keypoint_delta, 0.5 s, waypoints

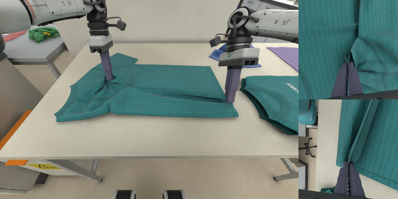R 299 324 288, 1 82 -57, 4 57 82, 3. L -176 322 416, 1 97 -23, 2 -23 -97, 4. Base. Head 0 49. Camera 1180, 0 75 66, 100 0 0

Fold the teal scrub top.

R500506505500496493500501500 L499505505499499496498501505 E502500
